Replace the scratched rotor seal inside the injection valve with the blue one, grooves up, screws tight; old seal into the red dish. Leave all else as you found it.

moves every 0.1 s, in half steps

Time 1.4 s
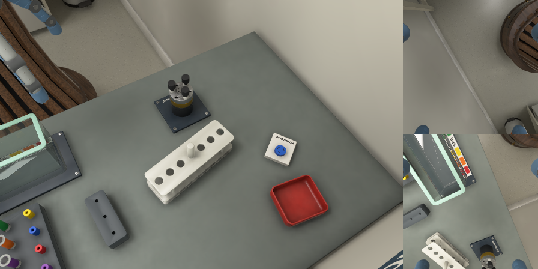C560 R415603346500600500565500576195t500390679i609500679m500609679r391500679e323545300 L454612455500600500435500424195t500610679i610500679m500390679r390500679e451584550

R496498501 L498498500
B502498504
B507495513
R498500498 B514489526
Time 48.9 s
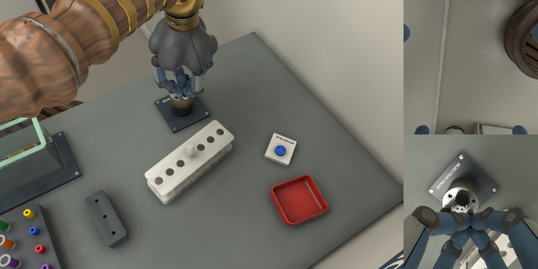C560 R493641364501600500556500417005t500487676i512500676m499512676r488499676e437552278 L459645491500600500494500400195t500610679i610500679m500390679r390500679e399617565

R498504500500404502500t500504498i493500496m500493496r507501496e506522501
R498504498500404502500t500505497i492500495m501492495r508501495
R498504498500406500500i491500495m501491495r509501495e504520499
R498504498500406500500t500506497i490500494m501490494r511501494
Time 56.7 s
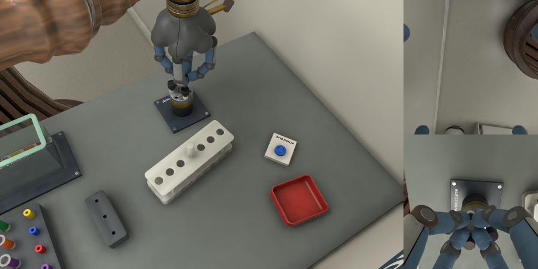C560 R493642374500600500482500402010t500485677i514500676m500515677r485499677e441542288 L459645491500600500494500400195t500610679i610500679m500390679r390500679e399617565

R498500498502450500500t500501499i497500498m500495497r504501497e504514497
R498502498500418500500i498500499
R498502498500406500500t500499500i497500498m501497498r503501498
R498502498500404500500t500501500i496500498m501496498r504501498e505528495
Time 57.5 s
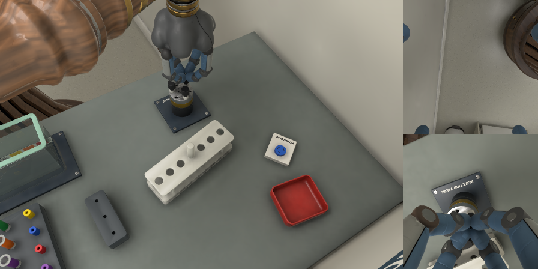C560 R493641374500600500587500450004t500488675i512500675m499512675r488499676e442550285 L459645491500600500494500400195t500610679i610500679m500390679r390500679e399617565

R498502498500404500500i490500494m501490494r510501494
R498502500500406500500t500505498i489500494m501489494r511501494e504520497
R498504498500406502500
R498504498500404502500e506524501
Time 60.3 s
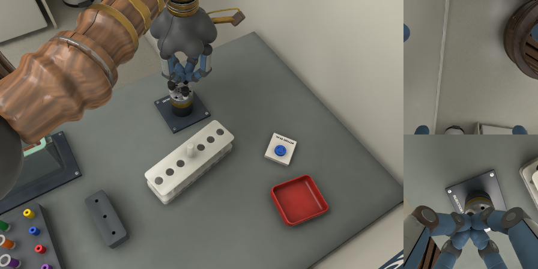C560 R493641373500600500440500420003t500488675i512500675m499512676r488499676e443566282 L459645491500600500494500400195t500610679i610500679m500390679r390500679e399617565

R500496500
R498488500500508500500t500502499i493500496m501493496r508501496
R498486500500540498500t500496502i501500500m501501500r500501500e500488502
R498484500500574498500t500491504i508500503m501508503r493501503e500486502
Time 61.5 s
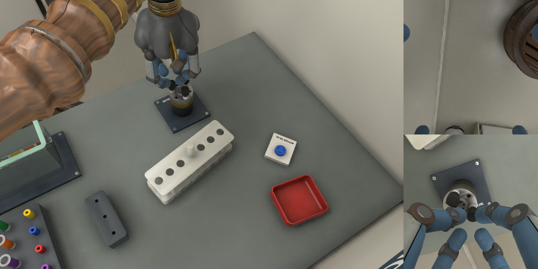C560 R485639370500600499421501562022t500479679i521500679m500521679r479500679e439558278 L459645491500600500494500400195t500610679i610500679m500390679r390500679e399617565

R482500489500592500500e493492493
R486498490500592502500e495492497
R491498494500592502500e495486497
R495498497500594500500e498486500
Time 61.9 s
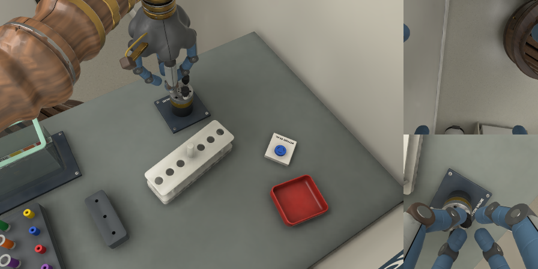C560 R482639369500600500481500598022t500479679i521500679m500521679r478500679e437556276 L459645491500600500494500400195t500610679i610500679m500390679r390500679e399617565

R498498498500594500500
R498500498500594500500e501488504
R498500498500594500500
R498498498500592500500e501488504
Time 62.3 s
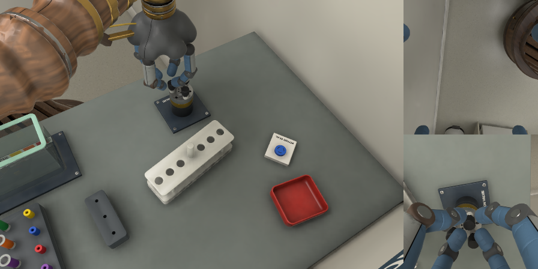C560 R482639369499600500550501587022t500479679i521500679m500521679r478500679e436552277 L459645491500600500494500400195t500610679i610500679m500390679r390500679e399617565

R498498498502592500500e499484504
R498498498502594500500
R498500498500594500500e501484508
R497500496500594500500
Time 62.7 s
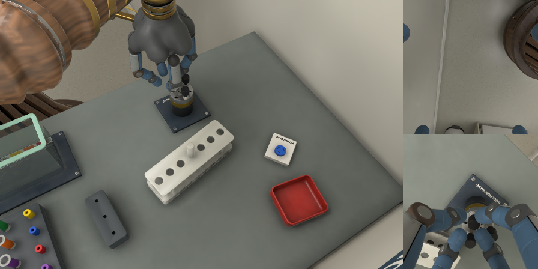C560 R482639369499600500595501532022t500479679i521500679m500521679r478500679e436548277 L459645491500600500494500400195t500610679i610500679m500390679r390500679e399617565

R498498498500594500500e499482506
R498498498500594500500
R498498498500594500500e499480506
R500498500502594500500
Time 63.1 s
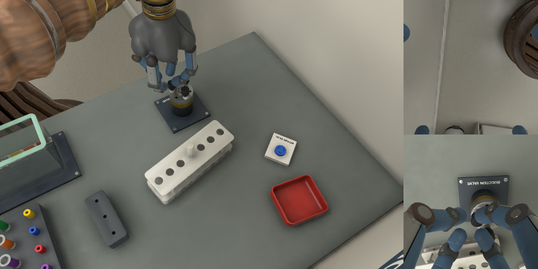C560 R482639369499600500592501462022t500479679i521500679m500521679r478500679e435544279 L459645491500600500494500400195t500610679i610500679m500390679r390500679e399617565

R504498499500596498500e502478512
R508500499500596500500e503476516
R508498501502596500500e503478516
R508498501500598500500e502480514
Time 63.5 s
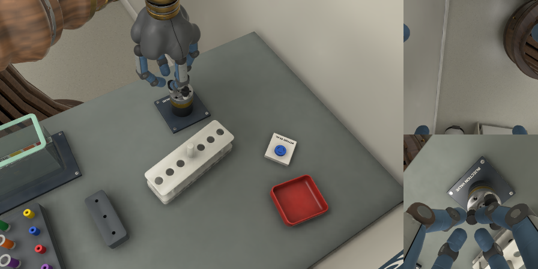C560 R484639369500600500542500409022t500479679i521500679m500521679r478500679e435538281 L459645491500600500494500400195t500610679i610500679m500390679r390500679e399617565

R502500500500596500500e503478516
R498502498500594498500
R498506498500576498500
R498514498500538500500
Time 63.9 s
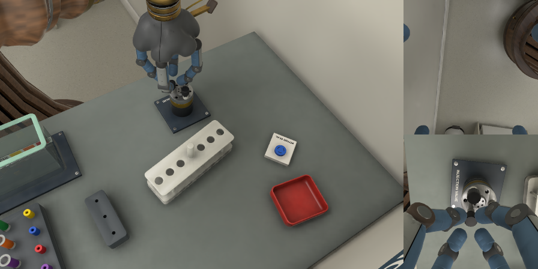C560 R485640369500600500482500402022t500479679i521500679m500521679r478500679e435533284 L459645491500600500494500400195t500610679i610500679m500390679r390500679e399617565

R498514498
R497508496e503500504
Re500498502
hold
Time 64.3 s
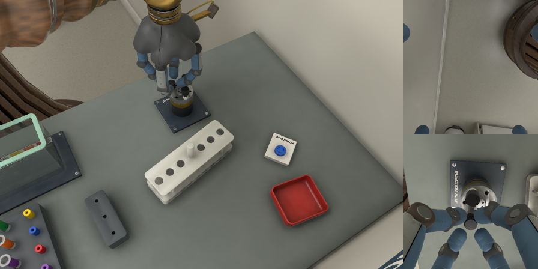C560 R485642369500600500481500402022t500479679i521499679m500521679r478500679e436533285 L459645491500600499494499400195t500610679i610500679m500390679r390500679e399617565

Ri501501500
Rt500505500i495501500m500495500r504500500
hold
Rr505500500
Rt500502498i497500498m500498498r502500498
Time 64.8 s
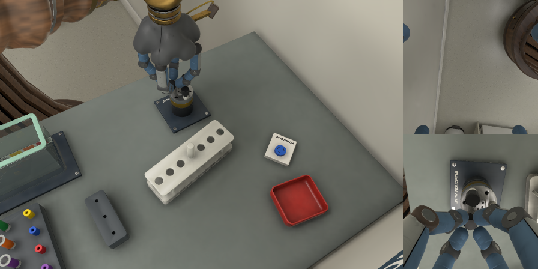C560 R485642369500600500482500402015t500482679i518500680m500518679r482500679e436534285 L459645491500600500494500400195t500610679i610500679m500390679r390500679e399617565

Rt500505496i492500495m500493495r507500496
Rt500507495i489499493m500490494r509500494
R498500498500482500500t500507496r509500495
R498498498500446500500t500503498i495499497m500496498r503500498
R498500498502418500500t500503499e504528489
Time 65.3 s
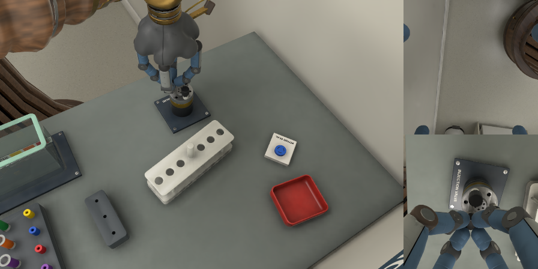C560 R485642369500600500500500400009t500485677i514500676m499514676r485500676e436536284 L459645491500600499494499400195t500610679i610500679m500390679r390500679e399617565

R498502498502406500500m501498499
R498502498500404500500e507530493
R498504498500404500500
R498504498500406500500i498500499m501498499r502500499e507528495
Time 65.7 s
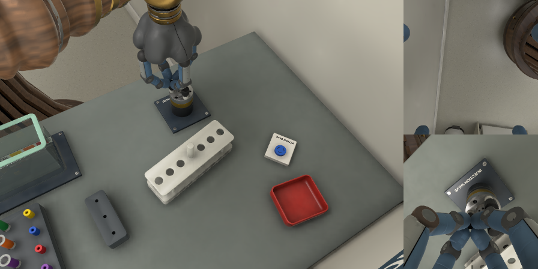C560 R485641369500600500566500425007t500486677i513500676m499514676r485500676e436541281 L459645491500600499494499400195t500610679i610500679m500390679r390500679e399617565

R498504498500406500500
R498504498500404500500t500502499i497500499m501497499r503500499e508528497
R498504498500404500500
R498504498500406500500i496500498m501496498r504501498e506524497
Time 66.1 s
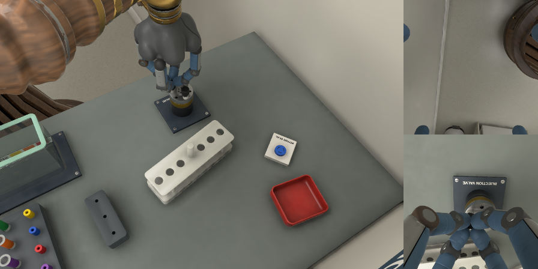C560 R485641369500600500599500486007t500486677i513500676m499513676r486499676e437546279 L459645491500600500494500400195t500610679i610500679m500390679r390500679e399617565

R498504498500406500500t500503498i495500497m501495497r505501497
R498504498500406500500t500504498i493500497m501494497r506501497e506524499
R498504498500406500500t500505498i493500496m501493497r507501497
R498504498500404500500i492500495m501493496r508501496e506522501
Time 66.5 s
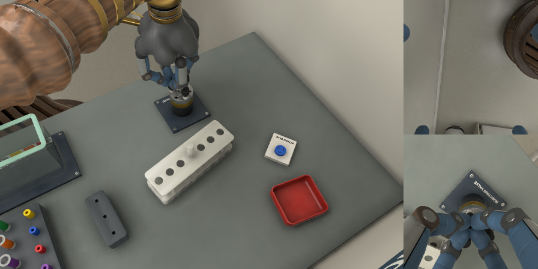C560 R485641369500600500584500554004t500488676i512500676m499512675r487499675e437550278 L459645491500600499494499400195t500610679i610500679m500390679r390500679e399617565

R498504498500404500500t500505497i491500495m501492495r509501495
R498504498500406500500t500505496i490500494m500491494r510501494e507520503
R498504498500406500500t500506496i489500494m500490494r511501494
R498504498500406500500e504518499
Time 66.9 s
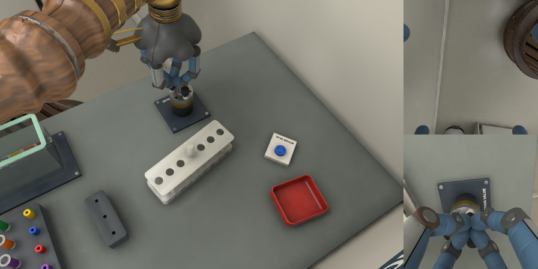C560 R485641369499600500527500596003t500489675i512500675m499511675r487499675e438554278 L459645491500600500494500400195t500610679i610500679m500390679r390500679e399617565

R497504496500406500500
R500504498500404498500e504520499
R500504498500404498500e504514501
R500504498500406500500
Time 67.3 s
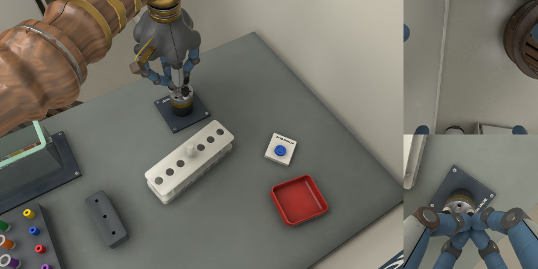C560 R485641369500600500457500590003t500489675i512500676m500512675r487499675e438557277 L459645491500600500494500400195t500610679i610500679m500390679r390500679e399617565

R500506498500406500500e505514503
R500506498500404498500
R500506498500404498500
R500506498500406500500e502516498
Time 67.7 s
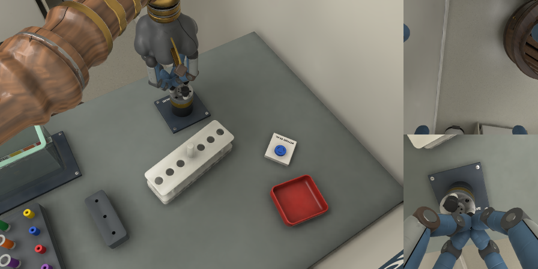C560 R485641369500600499408500540003t500489675i512501676m500512675r487499675e438560277 L459645491500600499494499400195t500610679i610500679m500390679r390500679e399617565

R500506498500406500500
R500506500500406500500e502516498
R500506500502406500500e502512502
R500506500502404500500
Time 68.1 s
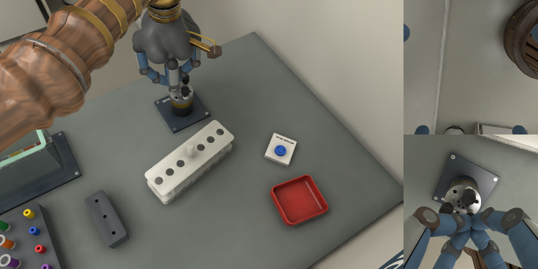C560 R485641369500600499405500470003t500489675i512501676m500512675r487499675e438561276 L459645491500600500494500400195t500610679i610500679m500390679r390500679e399617565

R500506500500404500500e502518498
R500506500500410500500
R498506500502442500500e500508498
R498506500502478500500
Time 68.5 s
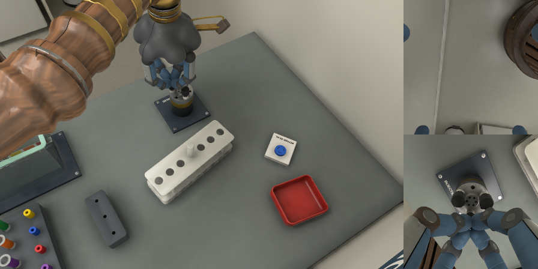C560 R485641369500600500439500421003t500489675i512501676m499512675r487499675e438563276 L459645491500600500494500400195t500610679i610500679m500390679r390500679e399617565

hold
hold
R498496500t500504498i490499495m501491495r509501495
R498488500500506500500t500499500i497499498m501498498r503501498
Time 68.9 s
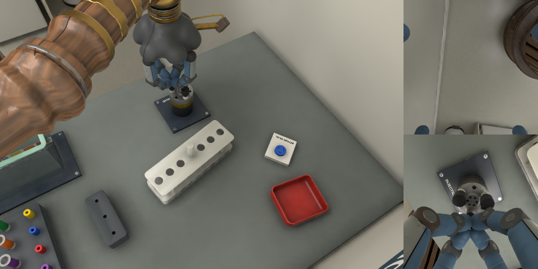C560 R485641369500600500440500420003t500489675i512501676m500512676r487500676e438563276 L459645491500600500494500400195t500610679i610500679m500390679r390500679e399617565

R498486500500540498500t500492503i506499502m501506502r495501502
R498486500500576498500t500490503i510499503m500509503r491500503e500486502
R496492499500590500500t500492503i509500503e500486502
R491496497500592500500e501486504
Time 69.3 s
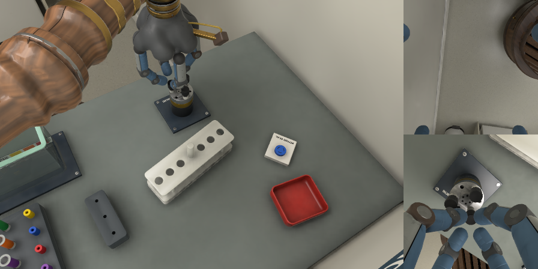C560 R485639369500600499407500464020t500479679i520500679m500520678r480500678e438560276 L459645491500600500494500400195t500610679i610500679m500390679r390500679e399617565

R489500498500594500500m500503501r498500501e498490498
R489500498500594500500e498490498
R489498498500594500500e498490498
R491498497500594500500e498490498
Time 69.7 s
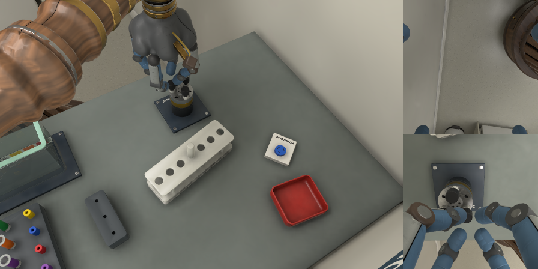C560 R483639369500600499406500535023t500479679i521500679m500521679r478500679e437557276 L459645491500600500494500400195t500610679i610500679m500390679r390500679e399617565

R493498497500594500500e501488504
R498498498500594500500
R498500498500594500500e501488504
R498500498500594500500
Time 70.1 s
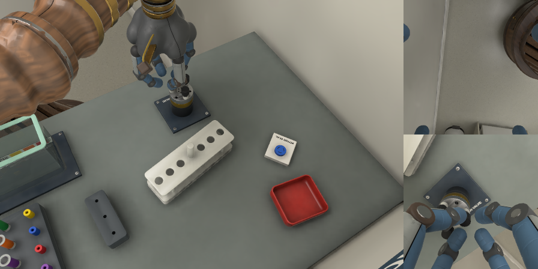C560 R482639369500600499452501588023t500479679i521500679m500522679r478500679e437554276 L459645491500600500494500400195t500610679i610500679m500390679r390500679e399617565

R498498498500594500500e501486506
R498498498500592500500
R498498498500592500500e501484506
R498500498502594500500
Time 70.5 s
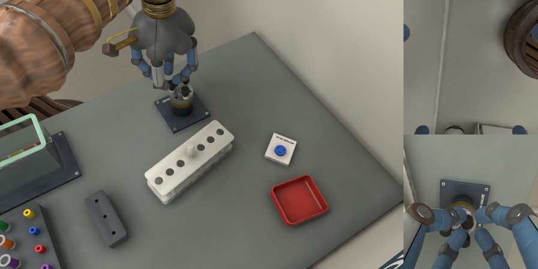C560 R482639369499600499522501598023t500479679i521500679m500522679r478500679e436550277 L459645491500600500494500400195t500610679i610500679m500390679r390500679e399617565

R498500498502594500500e499482506
R499500496500594500500
R505496495500596500500e502482510
R509498494500598500500
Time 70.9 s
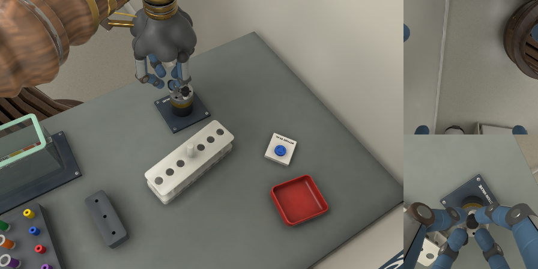C560 R483639368499600500581501558023t500479679i521500679m500522679r478500679e436546278 L459645491500600500494500400195t500610679i610500679m500390679r390500679e399617565

R514498489500600500500e499482506
R518500487500600500500e499480508
R518498487500600500500e499480508
R518498487500602498500e499482508
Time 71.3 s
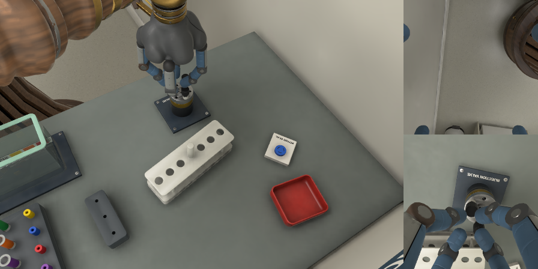C560 R487639366499600500599501485023t500479679i521500679m500522679r478500679e435541280 L459645491500600500494500400195t500610679i610500679m500390679r390500679e399617565

R520498488500602498500e499482508
R519498491502602500500e500480510
R517498493502602500500e503480516
R511498496500600498500e503478518
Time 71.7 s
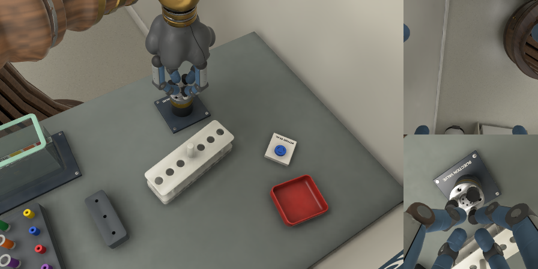C560 R492639364500600500560501420023t500479679i521500679m500522679r478500679e435536282 L459645491500600500494500400195t500610679i610500679m500390679r390500679e399617565

R508500499500598498500e506478519
R504500499500596500500e504476520
R500500500500596500500
R498506498500578500500
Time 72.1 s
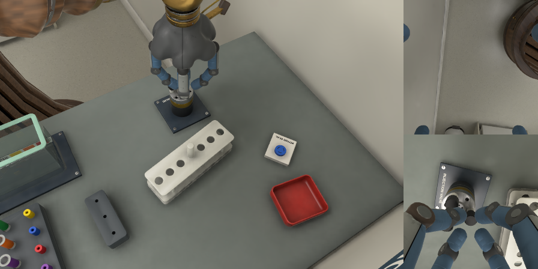C560 R493639365500600500491500400023t500479679i521500679m500522679r478500679e435530286 L459645491500600500494500400195t500610679i610500679m500390679r390500679e399617565

R498514498500540498500
R495516497e507522495
R496508499e507522493
R498504498e506512497
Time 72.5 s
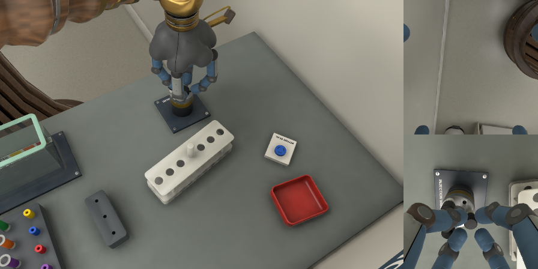C560 R493642364501600500481500402021t500480678i521500679m500522679r479500679e436532286 L459644491500600500494500400195t500610679i610500679m500390679r390500679e399617565

Rt500498501e504506501
Rt500497501
R498500498t500503501i495500500m500495500r504500500
Re505516495
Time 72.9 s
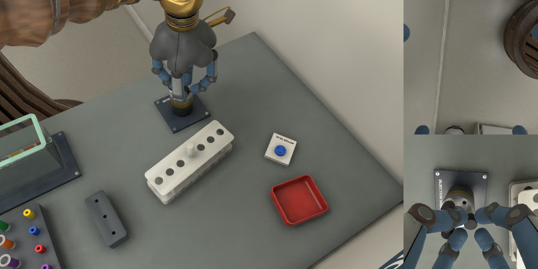C560 R493642364501600500481500402018t500482679i520500679m500520679r480500679e436532286 L459645491500600500494500400195t500610679i610500679m500390679r390500679e399617565

Rt500503501i495500500r505500500
Rt500503499i495500498m500496498r504500498
R498498498500484500500t500507496i490500495m500490495r510500495e504528489
R498500498500452500500t500510493i485500491m500485491r515500491
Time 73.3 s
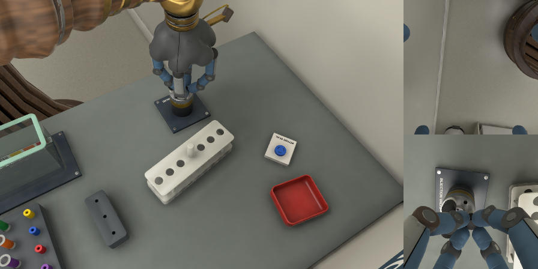C560 R493642365500600500491500400011t500485678i516500678m500516678r485500678e436535284 L459645491500600499494499400195t500610679i610500679m500390679r390500679e399617565

R498500498500428500500t500506496i491500494m500490494r509500495
R498500498500416500500t500501499i496500497m501496497r504500498e506530491
R498504498500410502500t500499501i498500499m501498499r503500499
R498504498500406500500t500501500i496500498m501496498r504500498e504530491
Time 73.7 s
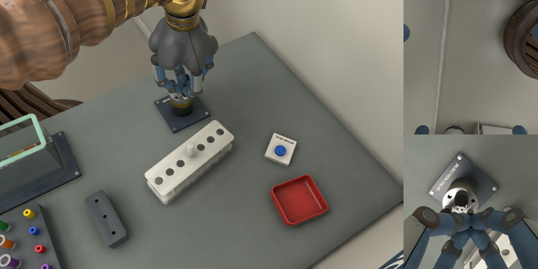C560 R493641364500600500552500415005t500488676i512500676m500513676r488499676e437542281 L459645491500600500494500400195t500610679i610500679m500390679r390500679e399617565

R498504498500406500500i495500497m500495498r505501497
R498504498500404500500t500503499i494500497m500494497r506501497e506526497
R500504498500404500500t500503498i493499496m500493496r507500496
R498504498500406500500t500504497i492500495m501492495r509501495e506524497
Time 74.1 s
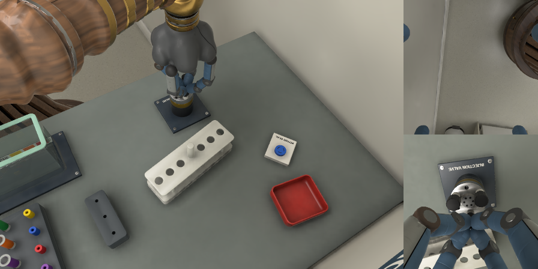C560 R493641364500600500595500470004t500488676i512500676m499512676r488499676e437547279 L459645491500600500494500400195t500610679i610500679m500390679r390500679e399617565

R498504498500406500500t500505497i490500494m501491495r510501494
R498504498500404500500i489500494m501490494r511501494e506524499
R498504498500404500500t500506497i488500493m500489494r512501493
R498504498500404500500e506522501
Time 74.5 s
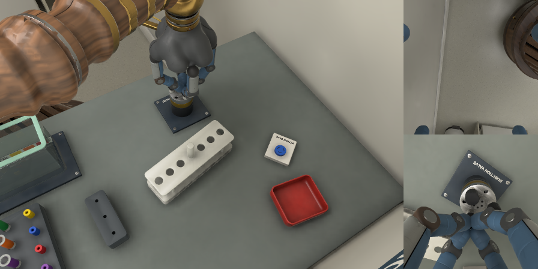C560 R493641364500600500591500540003t500489675i512500676m500512676r488499676e437551278 L459645491500600499494499400195t500610679i610500679m500390679r390500679e399617565

R498504498500406500500
R498504498500406500500e506520501
R498504498500404500500
R498504498500404500500e507520503
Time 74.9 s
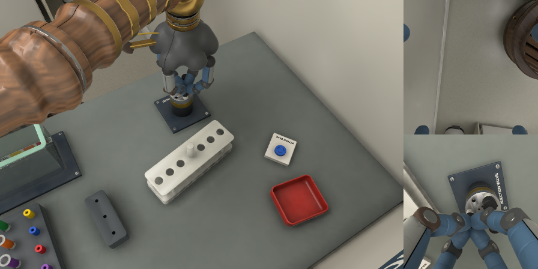C560 R493641364500600500542500591003t500489675i512500676m500512676r488499676e437555277 L459645491500600500494500400195t500610679i610500679m500390679r390500679e399617565

R498504498500404500500
R498504498498406500500e507516505
R498504498500406500500
R498504498500404500500e504516501
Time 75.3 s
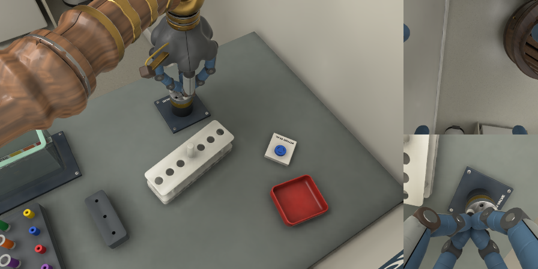C560 R493641364499600500473500596002t500489675i512500676m500512676r488499676e438558277 L459645491500600499494499400195t500610679i610500679m500390679r390500679e399617565

R498504498500404500500
R498504498500404498500e502512500
R500504498500406498500
R500504498500406500500e505514503
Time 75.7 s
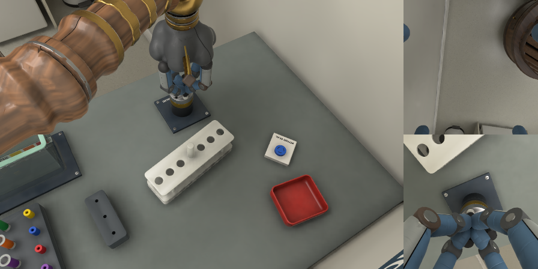C560 R493641364500600499416500555002t500489675i512500676m500512676r488499676e438560276 L459645491500600500494500400195t500610679i610500679m500390679r390500679e399617565

R500504498500404500500
R500504498500404500500e502514500
R500504498500404500500
R500504498500406500500e502508502
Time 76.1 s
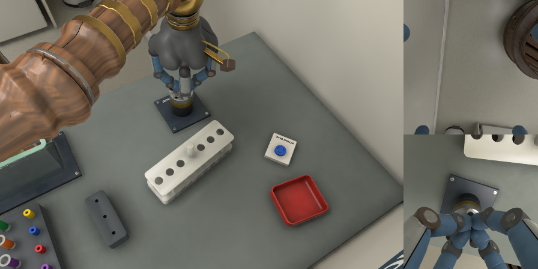C560 R493641364500600500401500485002t500490675i512500676m500512676r488499676e438563276 L459645491500600500494500400195t500610679i610500679m500390679r390500679e399617565

R500504498500406498500
R498506500500404498500e502514500
R500506500500404500500
R500506500500426500500e502508502
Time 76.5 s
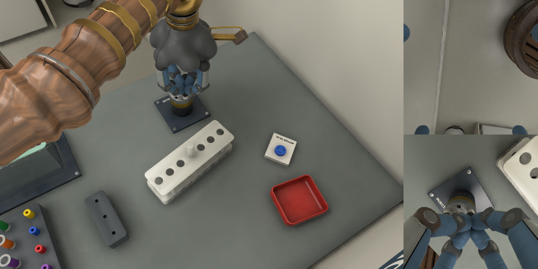C560 R493641364500600499433500425002t500490675i512500676m499512676r488499676e438564276 L459645491500600500494500400195t500610679i610500679m500390679r390500679e399617565

R500506500502464500500
hold
hold
hold
R498496500t500504498i490500494m501491494r510501494
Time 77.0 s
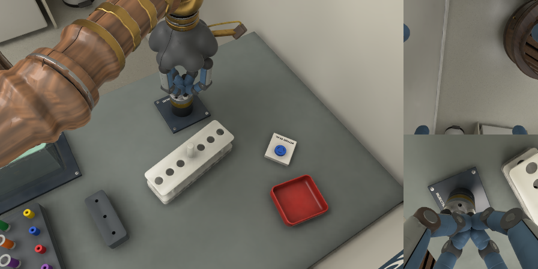C560 R493641364500600500440500420002t500490675i512500676m499512676r488499676e438564276 L459645491500600500494500400195t500610679i610500679m500390679r390500679e399617565

R498488500500506500500t500498500i498500498m501498498r503501498
R498486500500540500500t500491503i506500502m501506502r494500502
R498486500500576498500t500489503i509499503m500509503r491500503e500484502
R496492499500590498500t500492503e500484502
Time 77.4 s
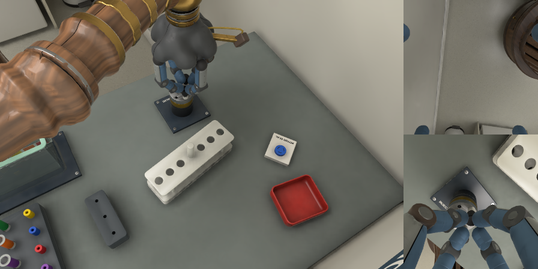C560 R493639365501600500414500448017t500480678i518500678m500518678r482500678e438562276 L459644491500600500494500400195t500610679i610500679m500390679r390500679e399617565

R491496497500594500500e500488502
R489500496500594500500e498492498
R489500496500594500500e498494498
R489498496500594500500e498488500
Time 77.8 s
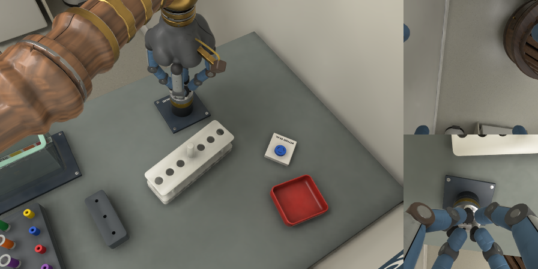C560 R491639364500600499402500518022t500479679i521500679m500521679r479500679e437560276 L459645491500600500494500400195t500610679i610500679m500390679r390500679e399617565

R491498497500594500500e501488504
R494498499500594500500e500490502
R496498499500592500500
R498498498500592500500e500490502
